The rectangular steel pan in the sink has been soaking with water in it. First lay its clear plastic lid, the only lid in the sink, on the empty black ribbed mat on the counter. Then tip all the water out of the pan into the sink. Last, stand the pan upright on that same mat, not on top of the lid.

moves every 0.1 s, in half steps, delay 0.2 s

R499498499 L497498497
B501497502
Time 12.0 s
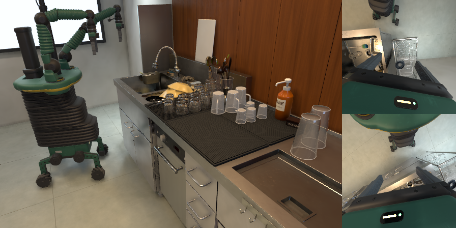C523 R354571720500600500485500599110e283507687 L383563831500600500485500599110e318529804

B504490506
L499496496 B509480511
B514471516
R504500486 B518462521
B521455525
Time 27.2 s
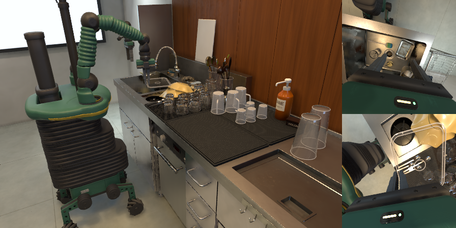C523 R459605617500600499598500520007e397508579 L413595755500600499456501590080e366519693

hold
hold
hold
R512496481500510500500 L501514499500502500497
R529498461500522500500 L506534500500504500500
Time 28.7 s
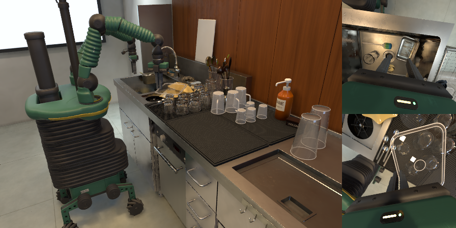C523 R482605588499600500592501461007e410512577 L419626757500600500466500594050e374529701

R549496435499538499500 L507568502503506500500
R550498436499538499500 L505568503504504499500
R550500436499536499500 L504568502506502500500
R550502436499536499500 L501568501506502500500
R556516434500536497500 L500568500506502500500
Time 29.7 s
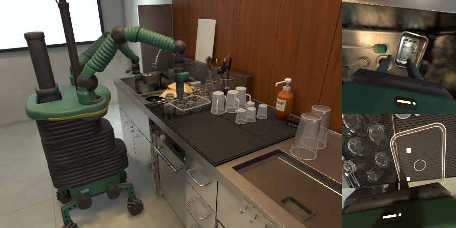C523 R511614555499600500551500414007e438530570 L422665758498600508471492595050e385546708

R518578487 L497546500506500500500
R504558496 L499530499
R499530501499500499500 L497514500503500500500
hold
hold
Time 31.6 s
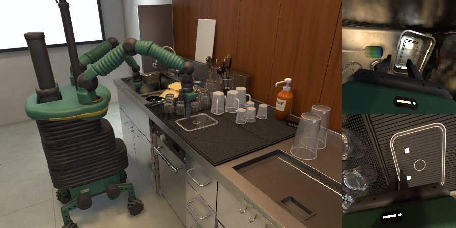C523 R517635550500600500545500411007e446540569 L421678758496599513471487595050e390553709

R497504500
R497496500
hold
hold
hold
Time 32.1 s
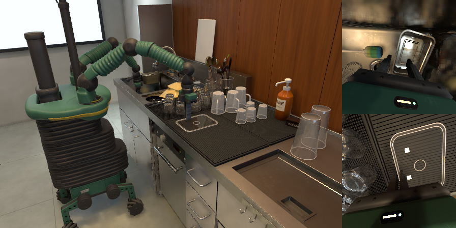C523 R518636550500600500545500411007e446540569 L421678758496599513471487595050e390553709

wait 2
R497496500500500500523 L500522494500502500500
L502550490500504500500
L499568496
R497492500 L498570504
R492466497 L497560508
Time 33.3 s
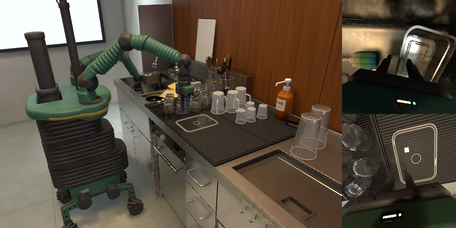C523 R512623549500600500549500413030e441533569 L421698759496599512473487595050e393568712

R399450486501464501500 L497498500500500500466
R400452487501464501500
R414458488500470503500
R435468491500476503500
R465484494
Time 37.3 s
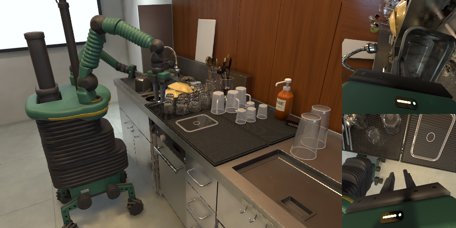C523 R481606544500600500578500437030e411512567 L442627751589521460481598510003e339563734

L473448503486488469500
L479458500491492475500
L486472499494494484500
L493484498
hold
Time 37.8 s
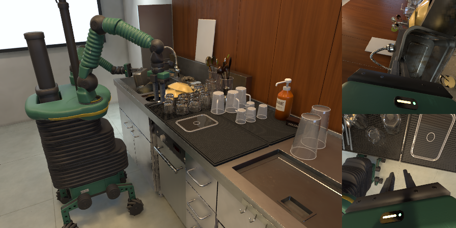C523 R481606544500600500578500437030e411512567 L436614752595494468506600499003e325568734

hold
L500496497
hold
hold
hold
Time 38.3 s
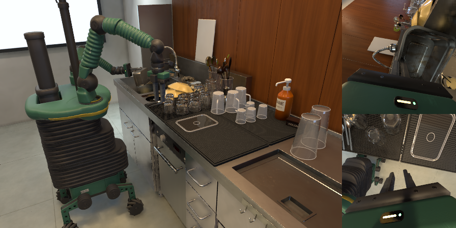C523 R481606544500600500578500437030e411512567 L435614752595493469507600498003e324569734

hold
hold
L499494496
hold
hold
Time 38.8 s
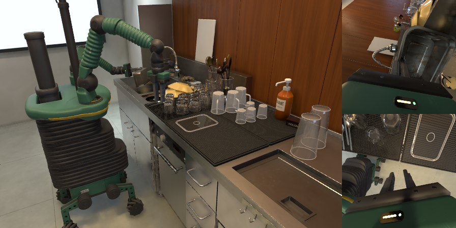C523 R481606544500600500578500437030e411512567 L435614752595493469507600498003e324569734

L500496497
hold
hold
L498484491505504509500
L498472486509508519500
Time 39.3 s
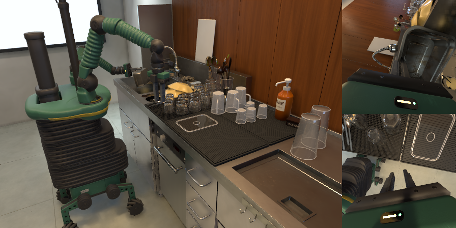C523 R481606544500600500578500437030e411512567 L435614752595493469507600498003e324569734

L498462480514512528500
L498460477515514532500
L498458477515514532500
L498458477515514532500
L496460477517514531500
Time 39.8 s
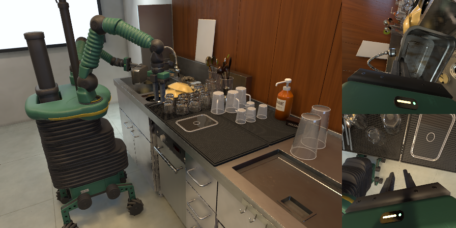C523 R481606544500600500578500437030e411512567 L435606747590520460482598509003e330548727

L494462476517514531500
L493466468517514531500
L494472460519514531500
L494480452521516530500
L493486447521516530500
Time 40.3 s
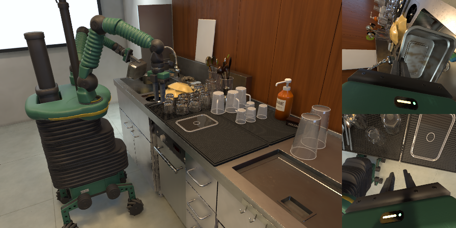C523 R481606544500600500578500437030e411512567 L434598740574551456457586528003e339530715

L492492440522516528500
L492496434523516525500
L491500430523518525500
L491500430522518528500
L494500430522516528500
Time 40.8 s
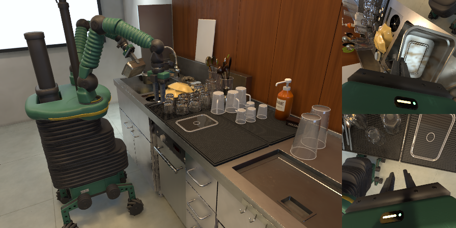C523 R481606544500600500578500437030e411512568 L432597726554574459445567549003e345520702

L496500429524516527500
L500502422525518526500
L505504415525518526500
L514506407524516524500
L520506402524516521500
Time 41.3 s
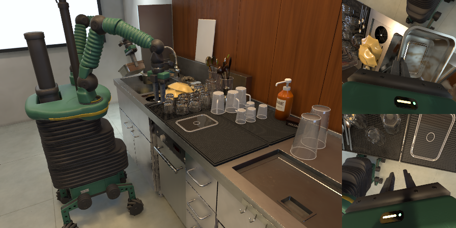C523 R481606544500600500578500437030e411512568 L432598707527592472440539570003e351512686

L527508398524516518500
L533510398523514517500
L536510399522514515500
L538510402522512513500
L538510402522512513500
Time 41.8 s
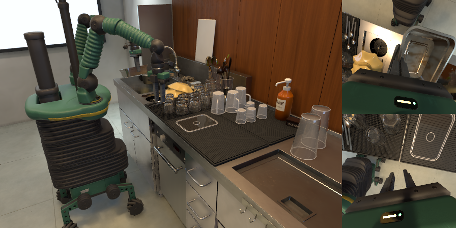C523 R481606544500600500578500437030e411512567 L440602678505600493447508584003e361512676

L535510404521512511500
L530508420516510509500
L522506440512508508500
L509502468
L499498490
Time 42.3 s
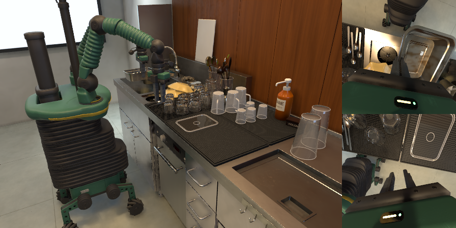C523 R482607544500600500578500437030e411512568 L449605656494599510455488589003e380519671

hold
hold
hold
hold
L499496501501500501500
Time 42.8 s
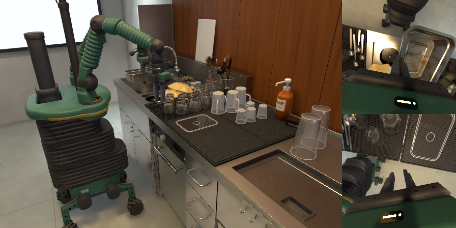C523 R481606544500600500578500437030e411512568 L449605654494599511456488589003e380520670

L497496503
hold
hold
L496496501
hold
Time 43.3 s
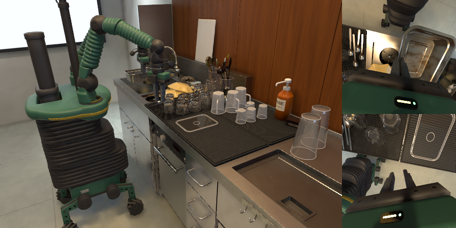C523 R482606544500600500578500437030e411512568 L449605654494599511456487589003e381520670

hold
B500498500
B500493500
B500487500
B500481500
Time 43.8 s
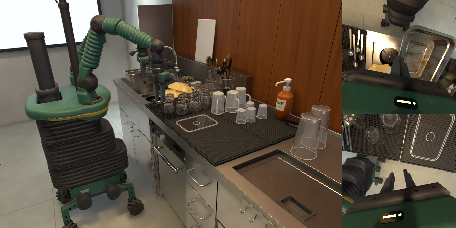C523 R482606543500600500578500437030e412512566 L450605654494599511456488589003e381520669

L500496494503500500500 B500475500
B500469500
B500464500
B500459500
B500455500
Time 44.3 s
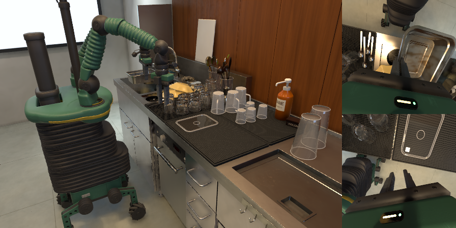C523 R487606532500600500578500437030e416512557 L455605643494599511456487589003e386520660

B500450500
B500446501
B500442501
B500439500
B499435500
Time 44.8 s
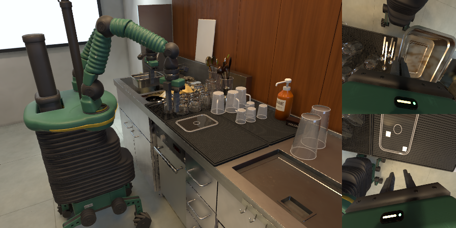C523 R501606505500600500578500437030e431512528 L468605616494599511456487589003e400520631

B499433500
B500431500
B500429500
B500428500
B500427500
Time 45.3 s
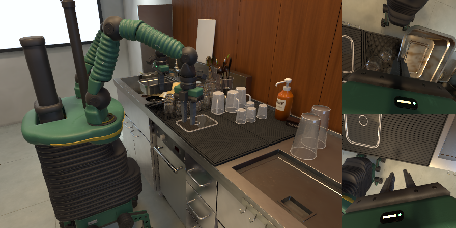C523 R516606475500600500578500437030e444512501 L483605585494599511456487589003e413520604

B500427500
B500428500
B500429500
B500429501
B500431501
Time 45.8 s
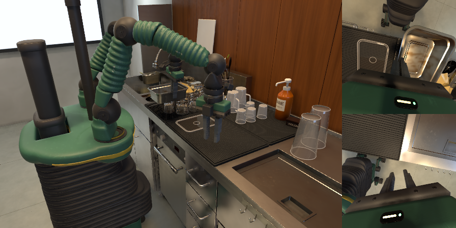C523 R534607438500600500578500437030e461512465 L501605549494599511456487589003e431520568

B500433500
B500436500
B500439500
B499443500
B499447500
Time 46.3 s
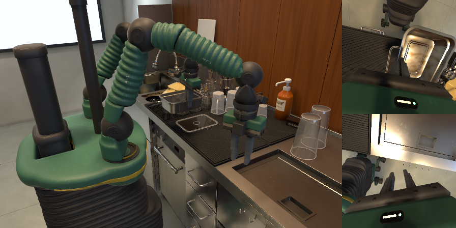C523 R552607402500600500578500438030e481512426 L519605513494599512456487589003e450520529

B500451500
B500456500
B500461500
B500465500
B500471500
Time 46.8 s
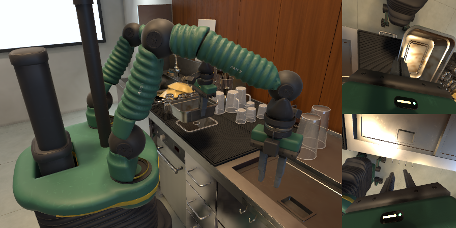C523 R562607381500600500578500438030e490512406 L530605491494599512456487589003e459520509

B500477500
B500482500
B500488500
B500494500
hold
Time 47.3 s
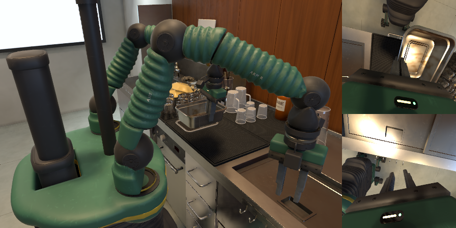C523 R568607369500600500578500438030e497512393 L536605479494599512456487589003e466519496

hold
hold
hold
hold
hold
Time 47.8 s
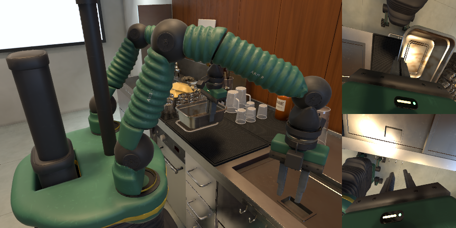C523 R568606368500600500578500438030e498512392 L536605479494599511456487589003e467520494

hold
L524512503
L554528503
L576542504
L585550505501500499500
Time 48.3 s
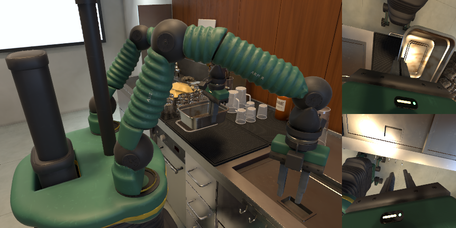C523 R568606368500600500578500438030e498512391 L539607479494599511456487589003e469521494

L578562506
L562572506
L538568506
L517554507
L504528504
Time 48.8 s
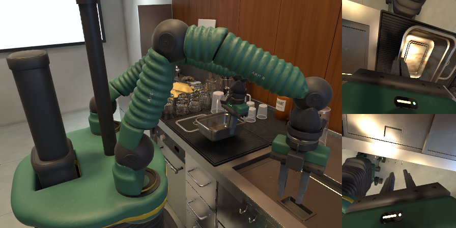C523 R569607368500600500578500438030e498512391 L559625480493599512456486589003e490542492

L497508503
hold
hold
hold
hold
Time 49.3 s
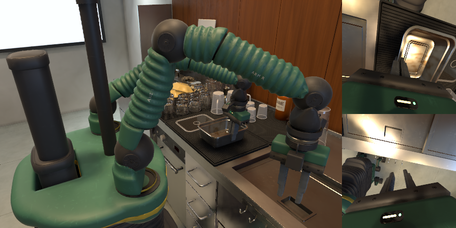C523 R568606368500600500578500438030e498512391 L560630480494599512456487589003e491543493

hold
L497500500
L497502500
L497504503
L497504503
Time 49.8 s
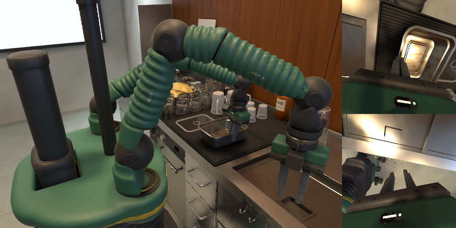C523 R568606368500600500578500438030e498512391 L560630480494599512456487589003e491543492

L496504501
L497504500
L497496500
hold
hold
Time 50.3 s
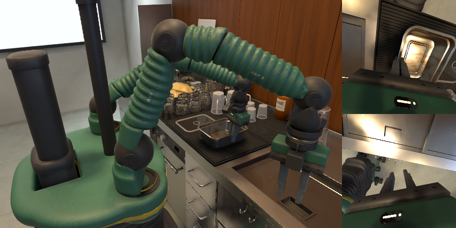C523 R568606368500600500578500438030e498512391 L560631481494599512455487589003e491544492

hold
hold
hold
L496496501500500500533
hold
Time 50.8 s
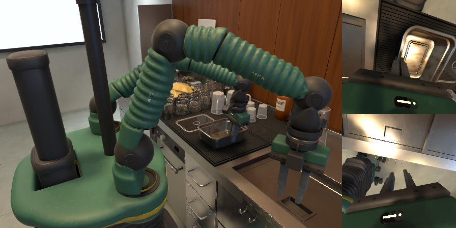C523 R568606368500600500578500438030e498512391 L560631480494599512456487589003e491544492

hold
L499498501
L499498501
hold
L497492500
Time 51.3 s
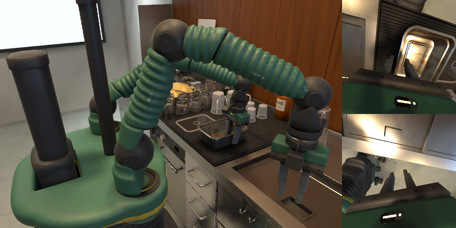C523 R568606368500600500578500438030e498512391 L560631481494599512456487589036e491544492

L499468496
L499440493
L491418490
L477410486
L453416483
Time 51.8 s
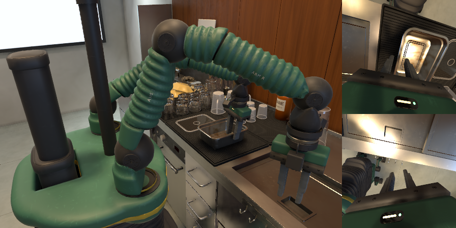C523 R568606368500600500578500438030e498512391 L560621479494599512455487589036e489540491

L432426481
L420434480
L420440480
L434450483
L451464487
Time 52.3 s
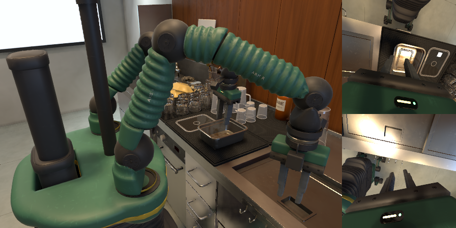C523 R568606368500600500578500438030e498512391 L546604474495599512456487589036e477527491

L473480494
hold
hold
hold
hold
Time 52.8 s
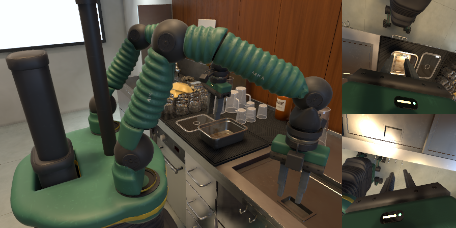C523 R568606368500600500578500438030e498512391 L538597472494599512456487589036e468520490

hold
hold
hold
hold
hold
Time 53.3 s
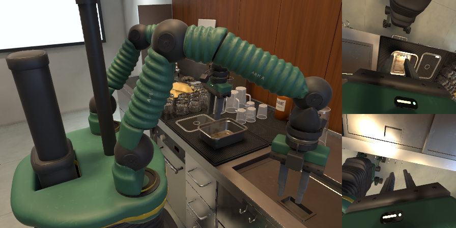C523 R568606368500600500578500438030e498512391 L538598472494599512456487589036e468520490

hold
hold
hold
hold
hold
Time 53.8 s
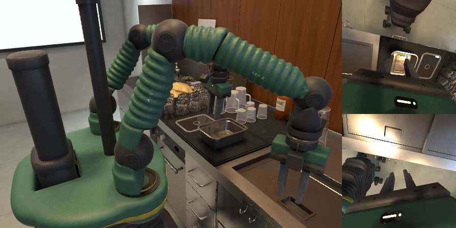C523 R568606368500600500578500438030e498512391 L538598472494599512456487589036e468520490

hold
hold
hold
hold
hold
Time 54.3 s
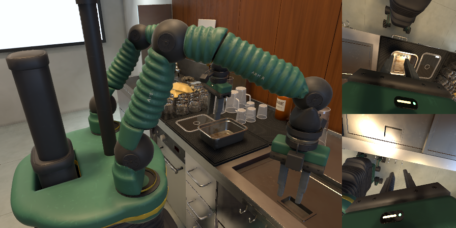C523 R568606368500600500578500438030e498512391 L538598472494599512456487589036e468520490

done
